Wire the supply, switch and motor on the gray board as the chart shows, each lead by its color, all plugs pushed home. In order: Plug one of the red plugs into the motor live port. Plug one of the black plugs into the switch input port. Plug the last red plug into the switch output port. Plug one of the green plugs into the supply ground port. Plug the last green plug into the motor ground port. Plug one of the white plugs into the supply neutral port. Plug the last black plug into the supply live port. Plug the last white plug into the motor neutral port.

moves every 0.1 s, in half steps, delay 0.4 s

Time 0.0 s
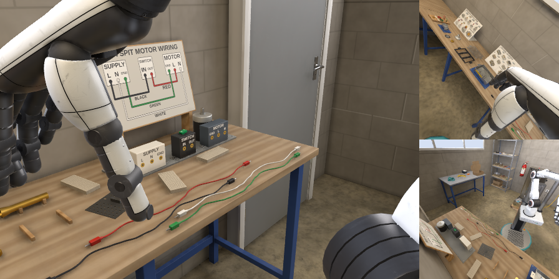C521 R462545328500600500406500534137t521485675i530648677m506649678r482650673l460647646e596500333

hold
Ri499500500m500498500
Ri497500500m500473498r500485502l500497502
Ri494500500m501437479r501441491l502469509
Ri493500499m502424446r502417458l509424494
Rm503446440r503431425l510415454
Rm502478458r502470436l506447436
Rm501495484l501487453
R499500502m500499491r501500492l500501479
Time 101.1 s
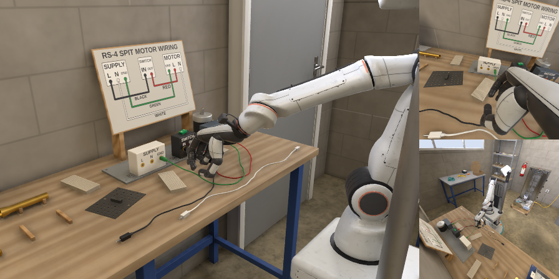C521 R488626495463591481442493581010t524544655i525589657m509562605r486557594l470556584e630540461

R495510445494476498500
R498504469496486499500
R499500489
hold
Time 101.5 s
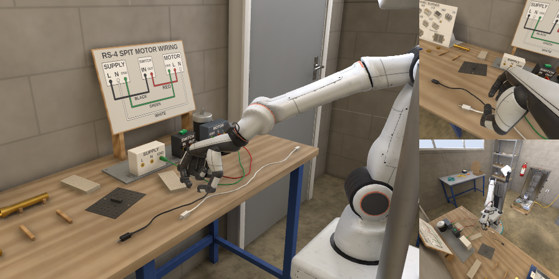C521 R486630476474591469422499562010t524544655i525589657m509562605r486557594l470556584e629539463

hold
hold
hold
hold
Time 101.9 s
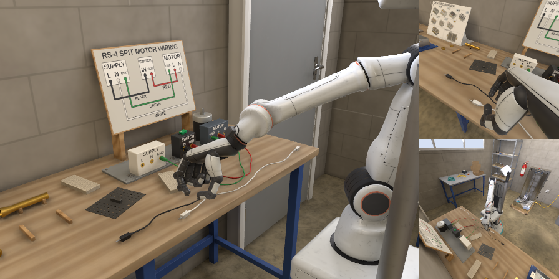C521 R486631470477591465417500556010t524544655i525589657m509562605r486557594l470556584e627539463

hold
R499500502
hold
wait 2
R492512488500502500500
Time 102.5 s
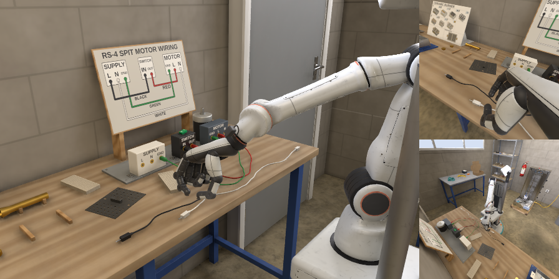C521 R486631470477591465417501556010t524544655i525589657m509562605r486557594l470556584e627539463

R483524474500504500500
R480532469500506500500
R483530474
R489526482
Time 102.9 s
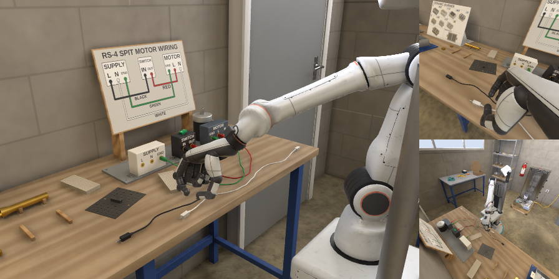C521 R486632470477591465417501556010t524544655i525589657m509562605r486557594l470556584e626539463

R495522490t500503500i500497500
R498518496499502502500t500505500i500494500
R501518498
Rt500503500i501494499
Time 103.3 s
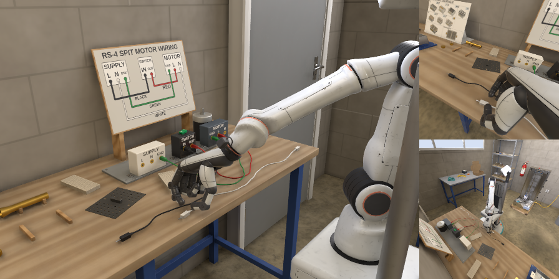C521 R482638465476591466419501558010t524544655i525589657m509562605r486557594l470556584e620538466

R502504501t500502500i501494500
Rt500502500
Rt500498500i499500500
R502502501t500502499i500497498m500500499r500500498l500500499
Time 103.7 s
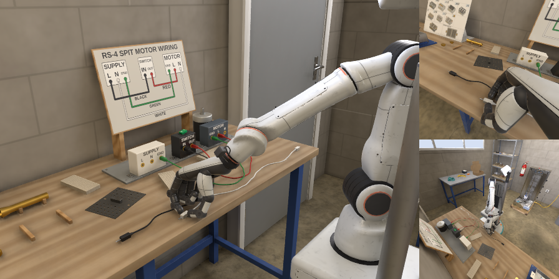C521 R480642463476591465419501559004t524548655i525584657m509562605r486557594l470556584e617537466

Rt501507497i501494496m500499495r500500496l500500496
Rt501510496i502491495r500500496l501501496
Rt500507497i501494497m500500495r500500496l501501496
Rt500505499i501495499m500500495r500500496l501501496
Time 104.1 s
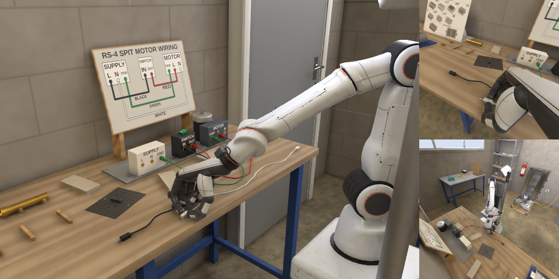C521 R480642463475591465419501559001t525549654i526580657m509562605r486557594l470556584e617537466

Rt500503499i501496499r500501496
Rt500505499i501495498m500500496r500501496l500501497
Ri501494497m500500496r500501496l500501497
R502498501t501508497i501492496m500500496r500501496l500501497
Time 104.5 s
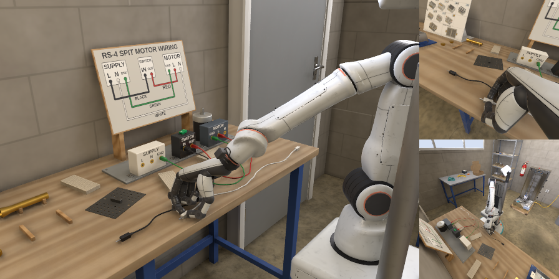C521 R480643463476591465419501559000t525551653i526579656m509562599r486557589l470557579e617537466

R502484504500502500500t501509497m500501496r500501497l500501497
R499464507502504501500t501507497m500501497r499501497
R498446517503514503500t500506498i501493497m500501497r499502498l500501498
R496440529503526503500i501494497m500502498
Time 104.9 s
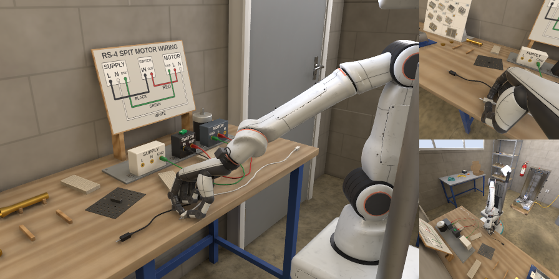C521 R481642463476591465419501559000t525551654i526579656m509562594r486558583l470558575e617537466

R493448542505534504500t501504498i501495497r500502499
R489462549505536504500t501506498i501494497r500502499
R489476543506536505500t501507497i501493496
R492488533507538504500t501508497i502492496
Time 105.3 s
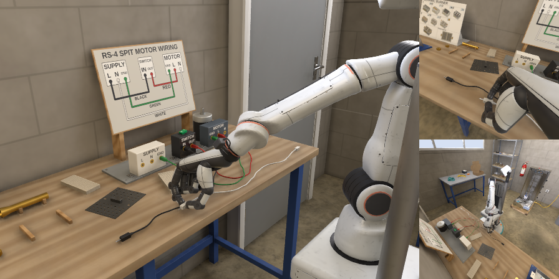C521 R480635466472591469424499565000t524551654i526579657m509563589r486559580l469559572e620538466

R492492533507540504500t501509496i502491495
R491494535507538504500i502490495
R488496538509538502500t501510496
R488498540509540502500i502489495
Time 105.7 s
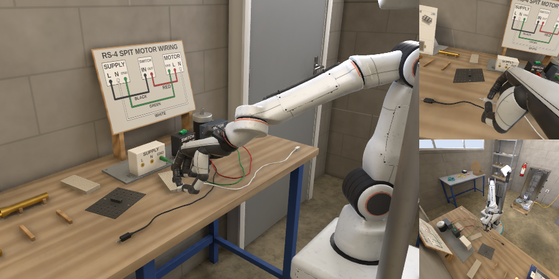C521 R477627476462590480444495583000t524551654i526579656m509564589r486561579l469559572e622538467

R488500540509540502500
R488498540507538501500
R487498542507538501500
R487498542508540499500
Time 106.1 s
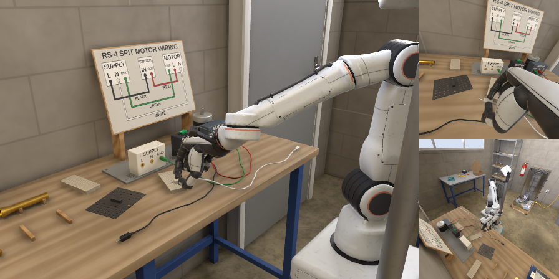C521 R475626484457590496470489595000t524551654i526579656m509564589r486561579l469559572e615537467

R487500542508540499500
R486500541508538499500
R487500539507538498500
R488500538508540497500
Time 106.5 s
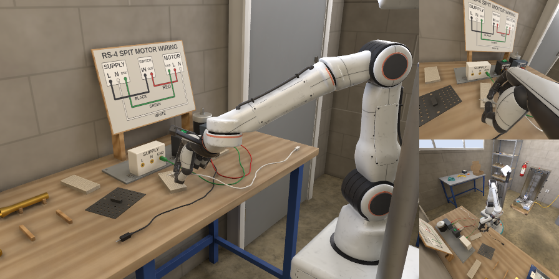C521 R472626494457589513498484599000t524551654i527578657m509564589r486561579l469559572e602537466

R487500533508540497500
R486502531508538497500
R487504526508538497500
R486506525507538498500
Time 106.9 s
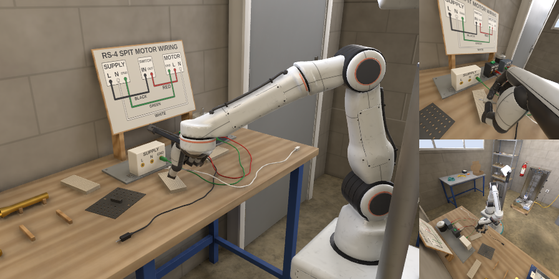C521 R470625503464589529525479594000t524551654i527578657m509564589r486561579l469559572e587540464

R474514544505534497500
R460526566504528495500
R457534566504522495500
R465532546503516497500
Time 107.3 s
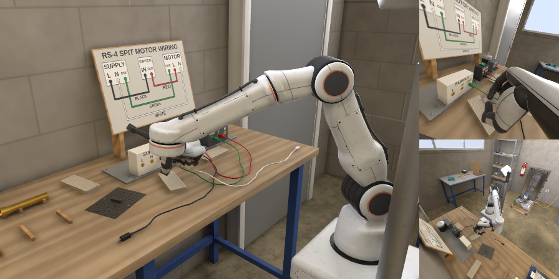C521 R467625510477587543550473582000t524551654i527578657m509564589r486561579l469559572e569546463

R480520523503510500500
hold
Rt502510496
R503496500t502507498i500492496
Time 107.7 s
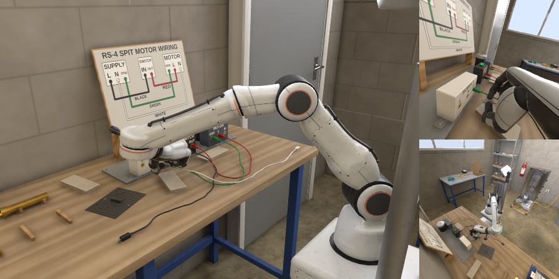C521 R460631522489587548565470570000t524551654i527578657m509564589r486561579l469559572e551558466

Rt502504499i500495497
hold
hold
Rt501505498
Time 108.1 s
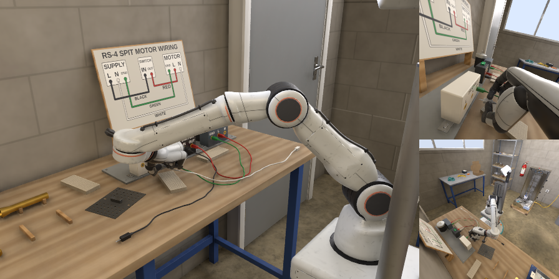C521 R458633524490586549567469568000t524551654i527578657m509564589r486561579l469559572e546562467

hold
R503496500
hold
hold
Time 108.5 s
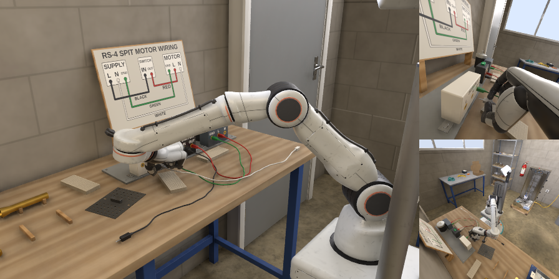C521 R458633524490586549567469568000t525550655i526579657m509564589r486561579l469559572e546562467

hold
R498498506
R492498512
R490498515
R488498514
R489498512
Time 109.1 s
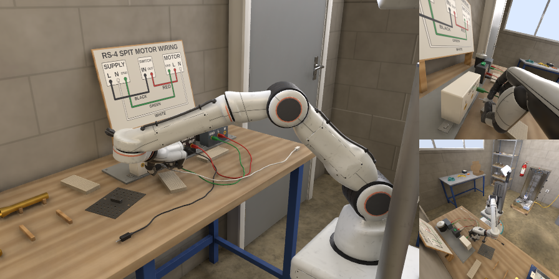C521 R458632524490586549567469568000t525550655i526579657m509564589r486561579l469559572e546562467

R491496511
R495498509
R496498507
hold
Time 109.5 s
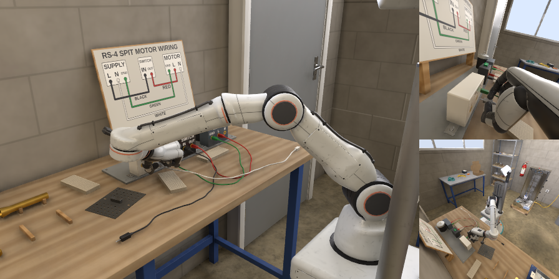C521 R455632527490586549567469568000t525550655i526579657m509564589r486561579l469559572e544564468

hold
Rt501507498i501494497
Rt502508497i502493496
R499498502t502510496i502490495
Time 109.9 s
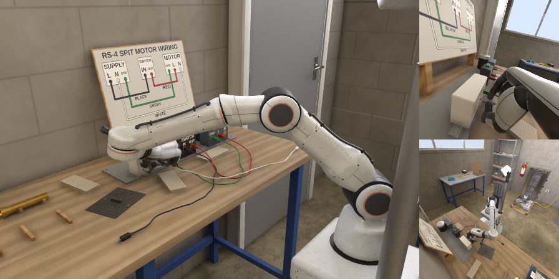C521 R453632528490586549567469568000t525550654i526579657m509564589r486561579l469559572e542566469

R496498505t502512495i502488493
R493498508t502513495i502487493
R492498509
R492498506
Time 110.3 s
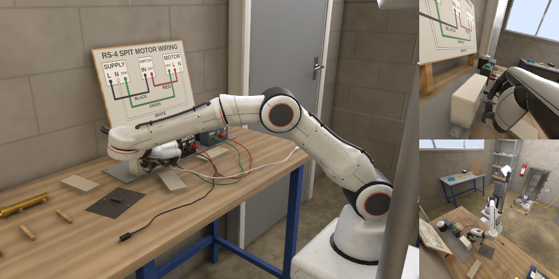C521 R453632528490586549567469568000t524551654i526579657m509564589r486561579l469559572e542566469

R493498508
R494500510
R494500510
R492500509
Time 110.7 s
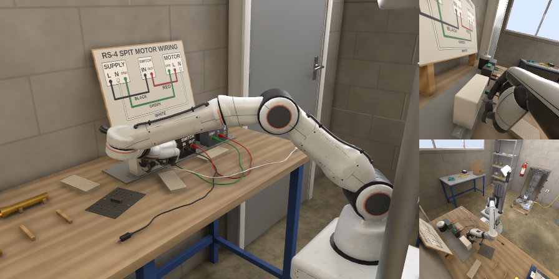C521 R452632529490586549567469568000t524551654i526579657m509564589r486561579l469559572e541567469

R491500511
R492500509
R493498508
hold
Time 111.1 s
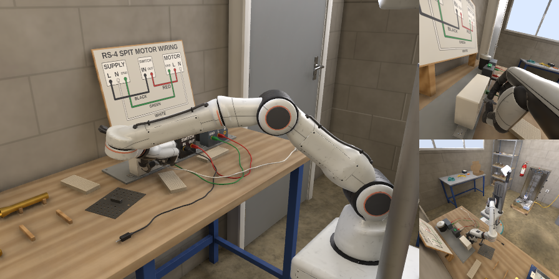C521 R451632530490586549567469568000t523551654i526579657m509564589r486561579l469559572e541568469

R495498509t506512495
Rt504509496i502490494
R498498506t502503499i501496498
R500498503t500499500i500501500
R503498503i500501500
R507498498t500498500i500502500
R520498486t500498500i499502500
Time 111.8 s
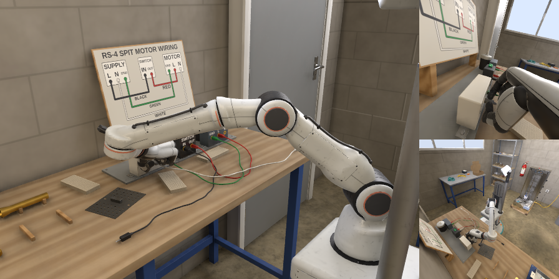C521 R450632530490586549567469568000t522551654i526579657m509564589r486561579l469559572e540569470

R531496477t500495501i499507500m500499503r500499502l500499502
R524496481t501495501i499506500m500499508
Rt502497500i500504500m500499508r500497508l501497507
R503500500t502501500m499500509r500498505l501498504
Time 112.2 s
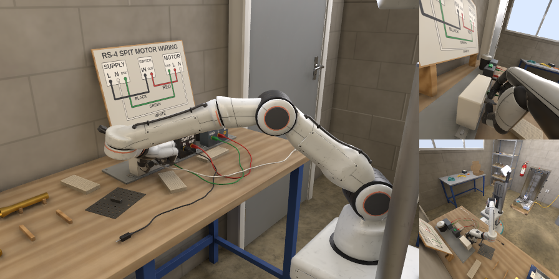C521 R451632530490586549567469568003t522549654i526581657m509564589r486561579l469559572e540568470

Rm499499508r500496506l501498508
Rm500498506r500497505
Rm500499504l501499506
R504494498t500498500i499501500r500500503
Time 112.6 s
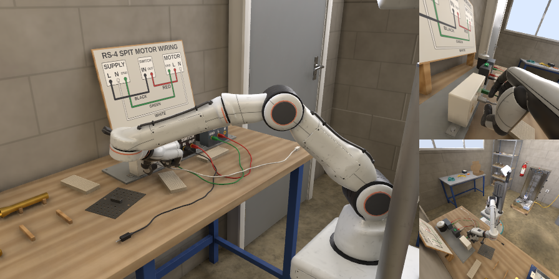C521 R455632527490586550567469568010t523544655i525588657m509563597r486558585l469557577e544565468

R511476488r500501502
R519458472
R534452450i500500499m500500501r500501502
R543458436500498500500
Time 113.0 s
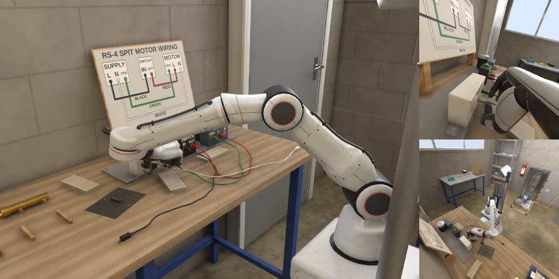C521 R455632527490586549567469568007t524546655i525588657m509561604r486555591l470555584e543565468

R533472447497486500500r500501501
R515488465495472503500
R504496469495464503500
R500496460495464503500
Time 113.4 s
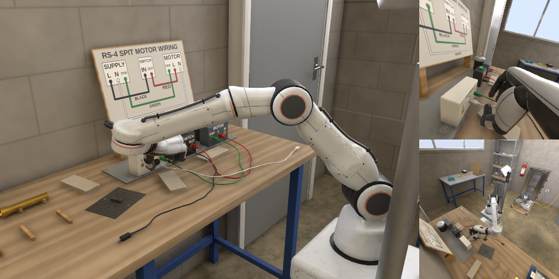C521 R460624519489586549566469568010t524544655i525589657m509561605r486556593l470555585e548560466

R497494455492464503500
R497494452492464503500
R497496452492464503500
R495496451493464502500
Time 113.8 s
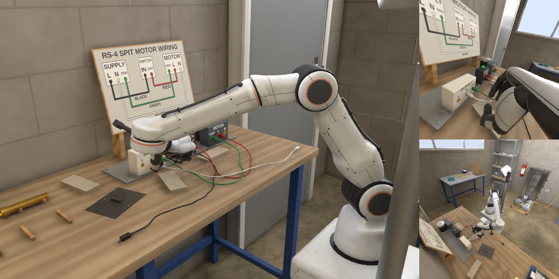C521 R462622510478587544551472581010t524544655i525589656m509561605r486557594l470555585e561551463

R496496454493464502500
R494496452493462502500
R494494455492462501500
R494494455492464501500
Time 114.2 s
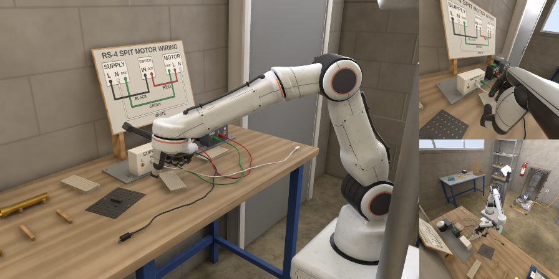C521 R459622499466589532528477593010t524544655i525589656m509561605r486557594l470555585e573544462

R493496454492464501500
R493496457492464501500
R493496459492462501500
R494498465492462501500
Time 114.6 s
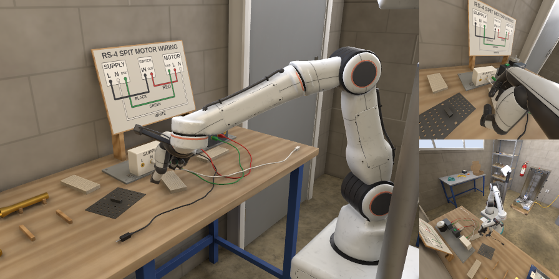C521 R457621488459590517501482598010t524544655i525589656m509561605r486557594l470555585e583541462

R494500468491464498500
R494500471491464498500
R494502471494464498500
R492502466494462498500
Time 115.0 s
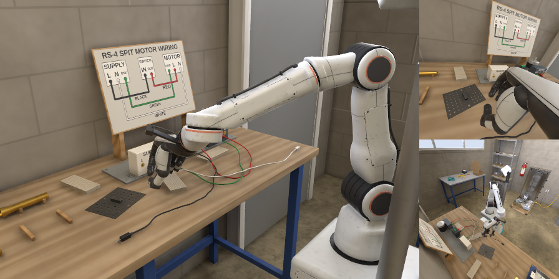C521 R455621477457590501474487596010t524544655i525589656m509561605r486557594l470555585e592538464

R488512447493464496500
R484520425493466496500
R481528416494464498500
R482530423494464498500
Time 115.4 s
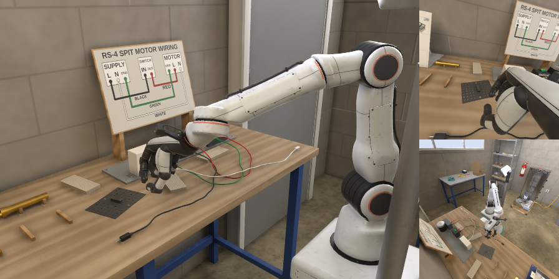C521 R454622469461591485449492586010t524544655i525589656m509561605r486557594l470555585e597538465

R486526443494472498500
R491518462494480498500
R496510480496488499500
hold
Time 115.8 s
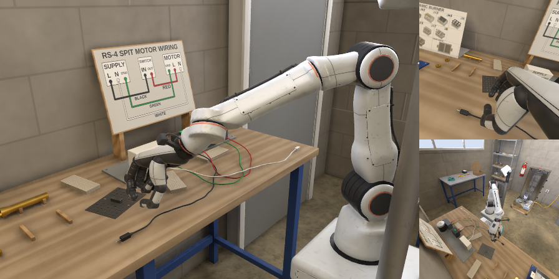C521 R450628453470591472428497570010t524544655i525589656m509561605r486557594l470555585e594538465

hold
hold
hold
hold
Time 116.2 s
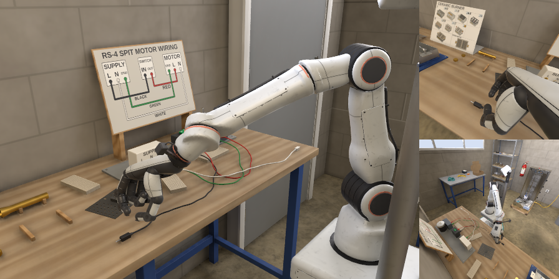C521 R449631445475591466420500560010t524544655i525589656m509561605r486557594l470555585e590539464

hold
hold
R502500501
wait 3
R495512488500506500500
R488526474500514500500
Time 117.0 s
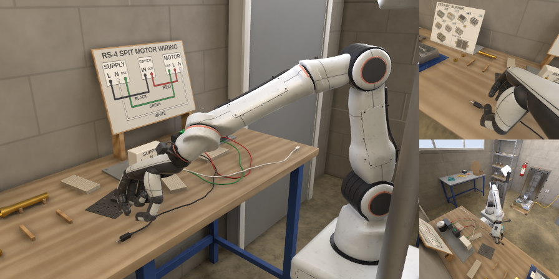C521 R449631445475591466420501560010t524544655i525589656m509561605r486557594l470555585e590539464

R487532470500516500500
R490528478502516501500
R495524485
R498520490t500503500i500497500
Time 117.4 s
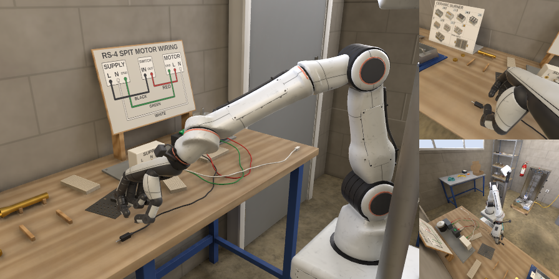C521 R448633443474591467422501562010t524544655i525589656m509561605r486557594l470555585e589539464

R500518497t500505499i500495500
R500518500t500505500
Ri500495500
Rt500502500i501495500
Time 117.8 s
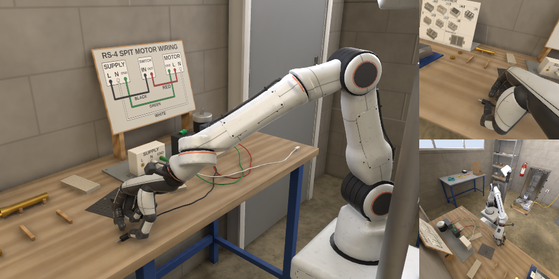C521 R445640439471591470428500569010t524544655i525589656m509561605r486557594l470555585e583541461

R502504501498502499500t500502500i501495500
Rt500503500i501495500
R502502501500500500500t500500499i500499499
Rt500504498i500496497m500500497r500501497l500501497
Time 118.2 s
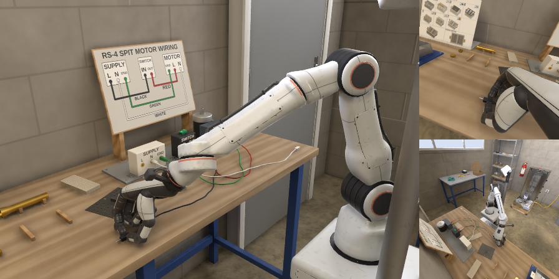C521 R445642439471591470428500569002t525549655i525583657m509561605r486557594l470555585e581541460

Rt501508496i501492495m500499495r500500496l501501496
Rt501509496i502491495r500500496
Rt501510497i502491496m500500495r500500496l501501496
Rm500500495r500500496
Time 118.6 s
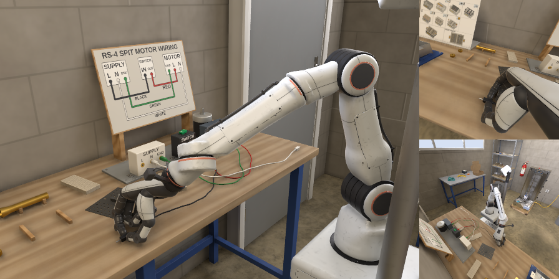C521 R445642439471591469428500569000t525550654i526580657m509561605r486557594l470555585e581541460

Rr500500496l501501497
Rm500500496r499501496l500501497
R502498501m500500496r499501496l500501497
R503484503500502500500
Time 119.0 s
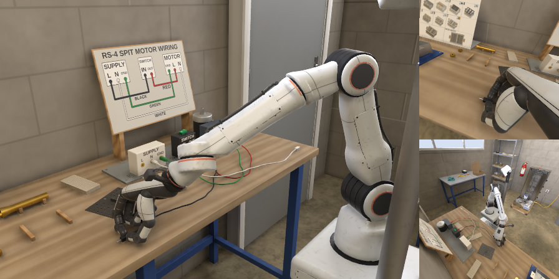C521 R445643438471591469428501569000t525551653i527579656m509561599r486557588l470557579e581541460

R503466508501506498500t500507497i501492496m500501496r500501497l500501497
R505448518507514495500t501506497i501493496r500501497l500501497
R508444531511524494500t501505498i501494497m500502498r500502498
R511446545512532492500t501506498i501493497m500502498r500502498
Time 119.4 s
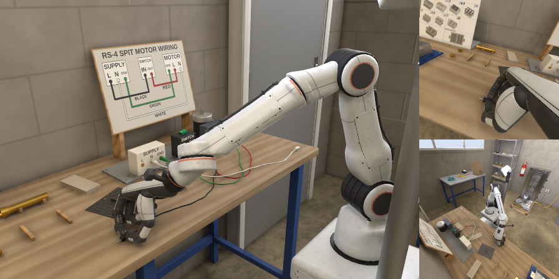C521 R445642439471591469428501569000t525552654i527580656m509561593r486558583l470558575e581541460

R513456554515536492500t501507497i501492496
R514470557514536493500t501508496i501491495r499502499
R514484557514536496500t501509496i502490495
R514492563514538496500t501510496
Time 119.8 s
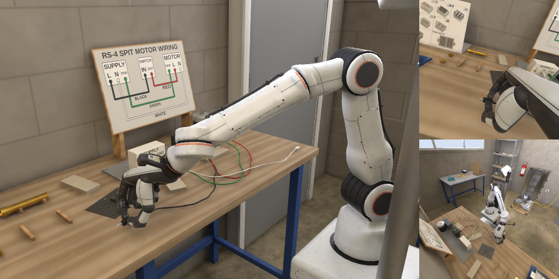C521 R446632444471593478438499579000t525552654i526580656m509563590r486559580l469559573e584541460

R514494566514538496500
R514496569514538496500
R516496570514538496500
R516498570514538496500
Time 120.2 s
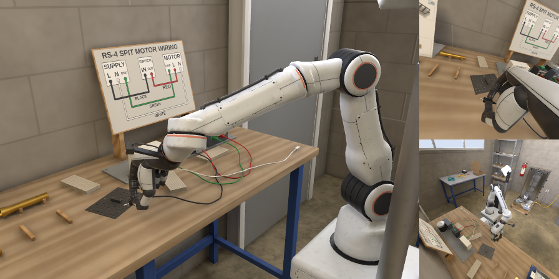C521 R449627457471595495461493592000t525552654i526579656m509564589r485561579l469559572e582541459

R513498567513538498500
R513498564510538501500
R515498564510536504500
R515496561512536505500
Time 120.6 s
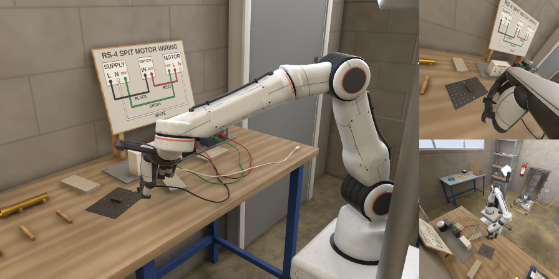C521 R452626473474596511488485598000t525552654i527580656m509564589r485561579l469559572e576543458

R512496562512536505500
R509500559512536505500
R509502556512536505500
R505504549512536505500
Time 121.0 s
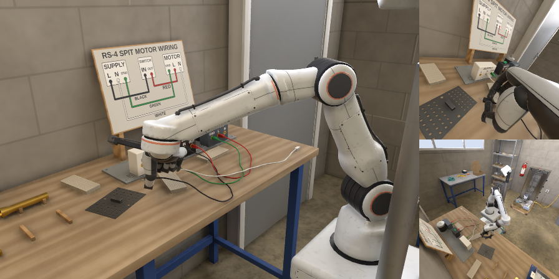C521 R455625487477594524515479597000t525552654i527580656m509564589r485561579l469559572e569546459

R499506544511536502500
R488518556510534504500
R479530567510532506500
R477534560509528508500
